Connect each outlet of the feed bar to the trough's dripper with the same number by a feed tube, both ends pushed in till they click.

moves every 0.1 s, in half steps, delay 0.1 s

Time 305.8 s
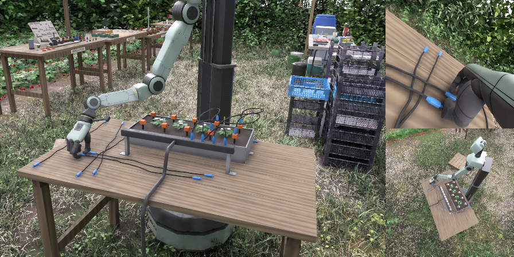C522 R374685611498600495462495408010t522536628i523577631m508553589r487548580e453614690

Rt500500501
Rt500501501i500498500
Rt500504501i501495500
R500504500
Ri501495500
Ri500495500
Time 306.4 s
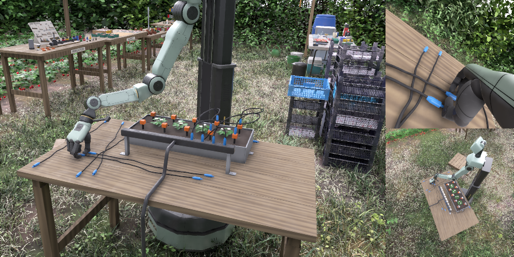C522 R374685611498600495462494408006t522538628i524574631m508553589r487548580e453614690

Rt500501500i500495500
Rt500502500i500495500
Rt500503500i501495500
Rt500500499i500499499
Rt501503498i501497498m500500497r500500497
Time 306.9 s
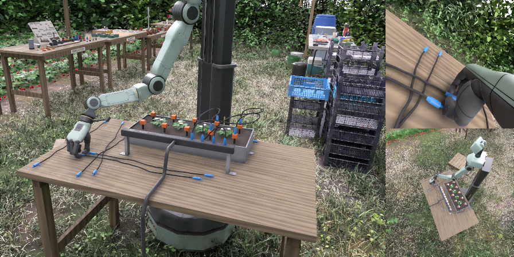C522 R374685611498600495462494408001t522540628i524568631m508553590r487548580e453614690

Rt501506497i501495496m500500496r500500496
Ri501495497m500500496
Rt501507499i501494498m500500496r500500497
Rm500500496r500500497
Rm500500496r500500497
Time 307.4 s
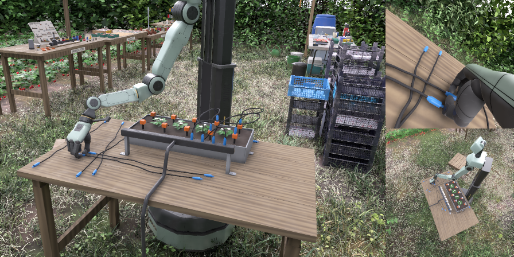C522 R374685611498600495462494408000t522542627i525567630m508553585r487549575e453614690

Rt501506498m500500496r500501497
Rm500500496r500501497
R500502500t501507497i501493496m500500497r500501497
R500496500i501492496m500501497r500501497
R500488500t501508497i501491496
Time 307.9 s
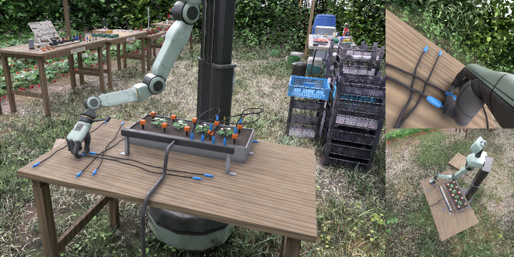C522 R374685611498600495462494408000t523542628i525567630m508553578r487550570e453614690

R500480500r500501498
R499476503
R493470515501498502500
R488468532499496503500
R480470552499496503500
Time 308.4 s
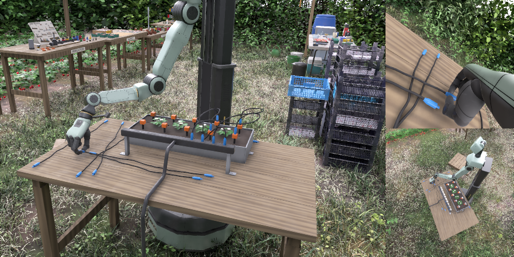C522 R374679613498600495462494408000t522542628i525566631m508554576r487551567e454615691

R471478569500496500500
R462486585
R457492596
R454502597499500498500
R453510595
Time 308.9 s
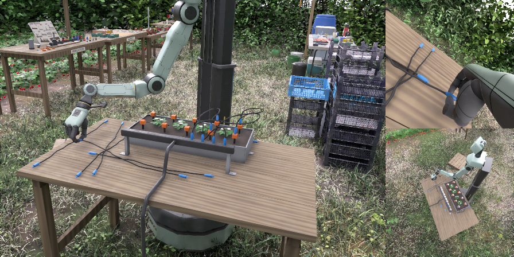C522 R366674630497600494465493407000t522542628i525566631m508554576r487551567e452616700

R452514593501502496500
R452516591502504495500
R455516584
R463516575502504499500
R464516561
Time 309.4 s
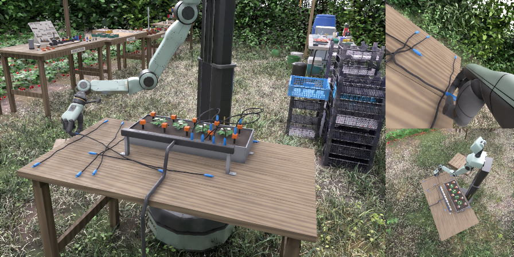C522 R352678659500600493463494407000t522542628i525566631m508554576r487551567e442612708

R468518547
R471518531503500503500
R477516519
R486510509
hold
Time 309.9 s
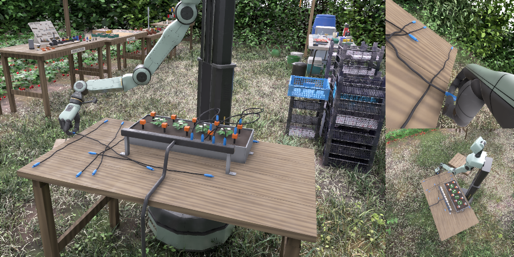C522 R343683670499600495462495408000t522542628i525566631m508554576r487551567e434607711

hold
hold
hold
R498508501
R496516499
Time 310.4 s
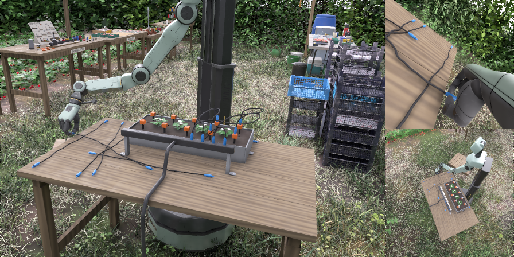C522 R343683671499600495462495408000t522542628i525566631m508554576r487551567e433607711

R496514499
R496508499t501507497i502493496r500501500
R498506501
R500506500
R500508500
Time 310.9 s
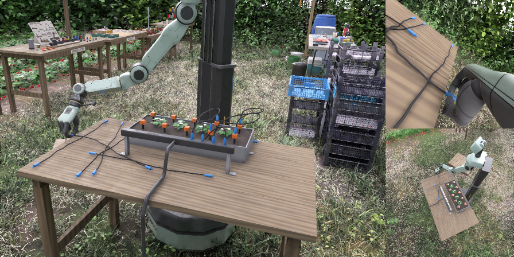C522 R342686671499600495462495408000t522542628i525567631m508554576r487552567e431605711

R500508500
R502508499
R502508499
hold
R503506501
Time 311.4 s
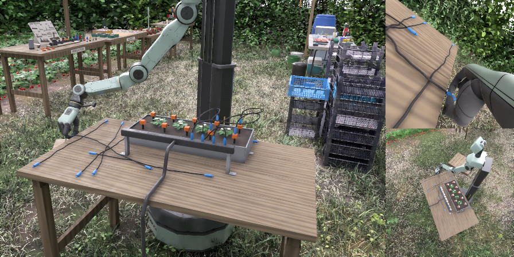C522 R342688671499600495462495408000t522542628i526566630m508554576r487552567e430604711

hold
hold
R502504499
hold
Rt502509496i501491495r500500501
